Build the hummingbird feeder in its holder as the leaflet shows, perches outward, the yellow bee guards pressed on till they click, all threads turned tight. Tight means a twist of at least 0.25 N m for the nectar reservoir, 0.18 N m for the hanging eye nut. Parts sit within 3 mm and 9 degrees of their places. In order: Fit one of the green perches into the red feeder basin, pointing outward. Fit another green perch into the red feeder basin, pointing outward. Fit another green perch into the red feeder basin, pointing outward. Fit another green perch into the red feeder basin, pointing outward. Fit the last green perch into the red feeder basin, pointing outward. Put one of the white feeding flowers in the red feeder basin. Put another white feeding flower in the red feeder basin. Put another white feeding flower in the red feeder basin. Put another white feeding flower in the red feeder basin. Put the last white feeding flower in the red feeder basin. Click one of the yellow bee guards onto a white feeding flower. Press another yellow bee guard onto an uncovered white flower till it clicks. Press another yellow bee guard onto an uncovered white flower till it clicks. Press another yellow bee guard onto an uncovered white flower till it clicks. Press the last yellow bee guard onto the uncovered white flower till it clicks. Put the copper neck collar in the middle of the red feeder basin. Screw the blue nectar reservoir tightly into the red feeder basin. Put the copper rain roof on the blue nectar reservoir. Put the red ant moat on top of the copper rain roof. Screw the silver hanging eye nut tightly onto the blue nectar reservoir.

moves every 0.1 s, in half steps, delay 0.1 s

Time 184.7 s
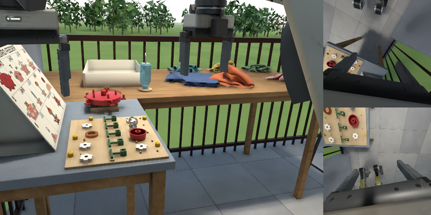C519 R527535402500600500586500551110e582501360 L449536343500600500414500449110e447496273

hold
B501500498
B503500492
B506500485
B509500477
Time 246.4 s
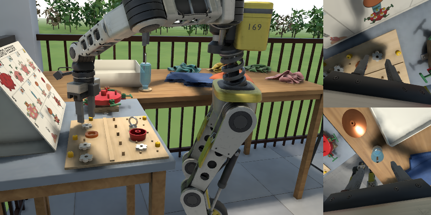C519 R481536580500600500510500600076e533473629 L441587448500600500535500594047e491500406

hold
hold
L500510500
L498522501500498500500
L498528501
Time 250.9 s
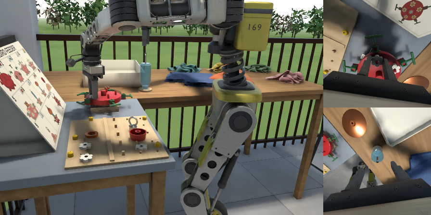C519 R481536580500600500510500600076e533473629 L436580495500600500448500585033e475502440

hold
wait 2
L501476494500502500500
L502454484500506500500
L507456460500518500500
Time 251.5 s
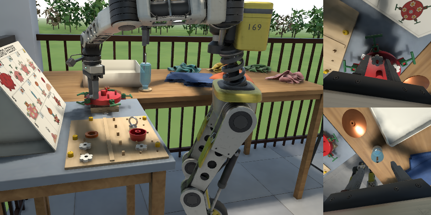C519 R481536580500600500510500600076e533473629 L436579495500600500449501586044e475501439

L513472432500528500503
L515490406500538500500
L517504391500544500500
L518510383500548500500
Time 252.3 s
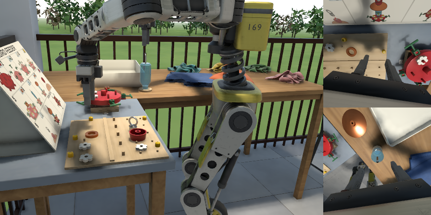C519 R481536580500600500510500600076e534473629 L442574455500600500502500600047e490496407

L522510380499550498500
L521510383499550498500
L517512388500546500500
L514522405500540500500
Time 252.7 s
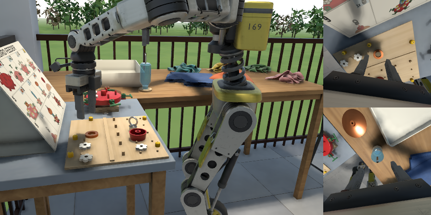C519 R481536580500600500510500600076e533473629 L447576430500600500538500593047e504496393

L511534426500532500500
L507544457498518501500
L503544483498506501500
L501528497
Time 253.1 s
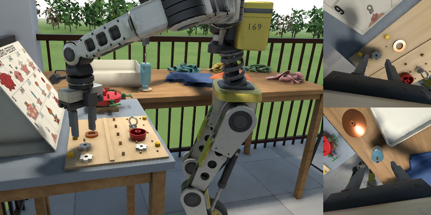C519 R481536580500600500510500600076e533473629 L449583413500600500558500581047e510498389

hold
L500500500500500500500
hold
L500502500
L498512501
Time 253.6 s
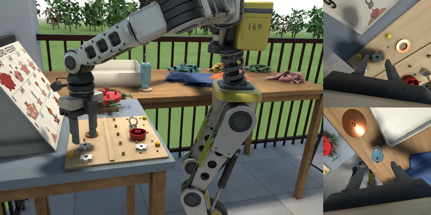C519 R481536580500600500510500600076e533473629 L450587413500600500559500581047e510500389

L500522500
L500526500
L500524500
L500514500
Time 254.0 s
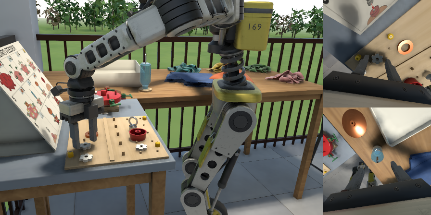C519 R481536580500600500510500600076e533473629 L450591413500600500559500581047e508501390

hold
L500500500
L500500500500500500460
L500500500500500500460
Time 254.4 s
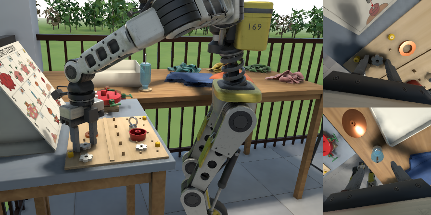C519 R481536580500600500510500600076e533473629 L450593413500600500559500581047e508502390

L500500500500500500467
hold
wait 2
L501476504e501484497
L500452512
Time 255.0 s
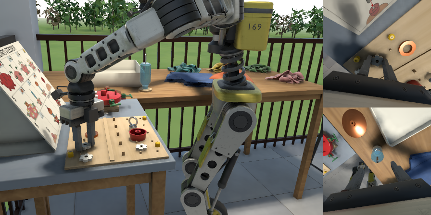C519 R481536580500600500510500600076e533473629 L450592413500600500559500581032e508502390

L500444536500498500500
L501452564500496500500
L500462591499496498500
L501470607499496498500
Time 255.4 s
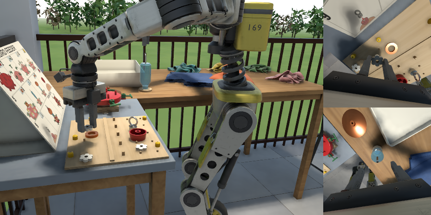C519 R481536580500600500510500600076e534474629 L450581423500600500557501582032e508497390

L500474617502496499500
L501474619502494499500
L503474620500494500500e444488553
L503474620500496500500e442484562
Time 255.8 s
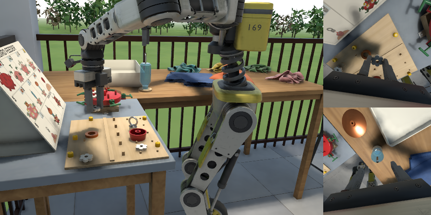C519 R481536580500600500510500600076e534474629 L450575448500600500554500584032e498496398

L501474621500496500500
L501474621502494499500
L500472617
L503478610501496502500
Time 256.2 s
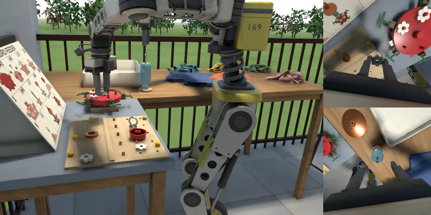C519 R481536580500600500510500600076e533473629 L450569474501600500551500586032e486494413

L503492596501496502500
L501510578500496500500
L499528546
L500540519
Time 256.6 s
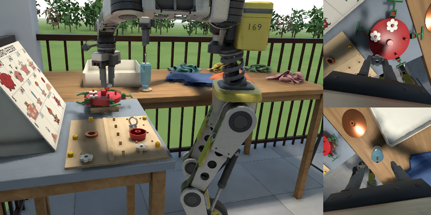C519 R481536580500600500510500600076e533473629 L450569494501600499548500588032e478494429

L499528503
L500510500
hold
hold
L499504498
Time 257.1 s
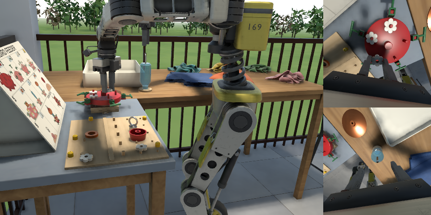C519 R481536580500600500510500600076e533473629 L450574495500600499548500588032e477497432

L497508499
L497516499e499502503
L500524500e499506506
L500528500e499510506
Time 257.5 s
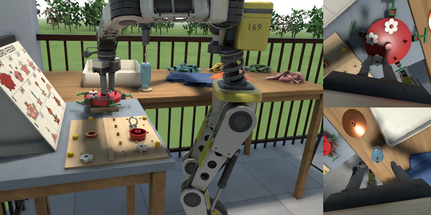C519 R481536580500600500510500600076e533473629 L450576495500600500548500588032e477498432

L500528500
L500516500
hold
hold
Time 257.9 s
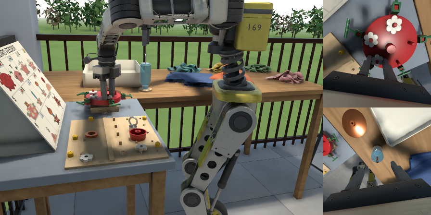C519 R481536580500600500510500600076e534474629 L450581495500600499548500587032e477500433

L502500499500500500512
hold
hold
hold
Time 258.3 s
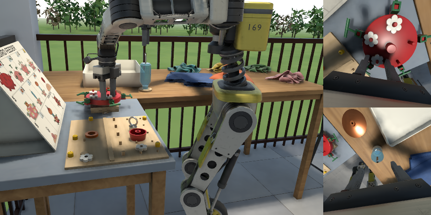C519 R481536580500600500510500600076e534474629 L450581495500600499548500587044e477500433

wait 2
L501478497
L504460488
L516460466500504500500
L528472444500508500503
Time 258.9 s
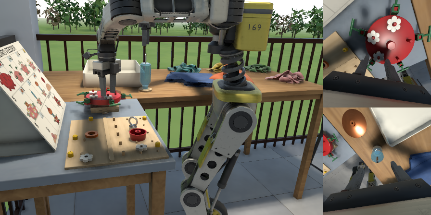C519 R481536580500600500510500600076e533474629 L451575493500600500549500587044e477498431

L538486423500508500500
L544496407500510500500
L548500399500512500500
L550500398499512498500
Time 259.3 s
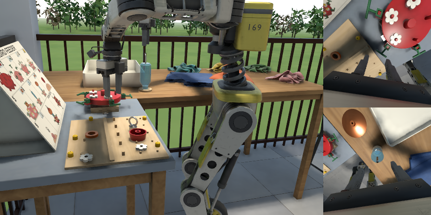C519 R481536580500600500510500600076e534474629 L460573475500600500555500584047e484494415

L550500398499510498500
L551502395499510498500e586498417
L551502395500512500500e597498422
L549500396500512500500e607502430
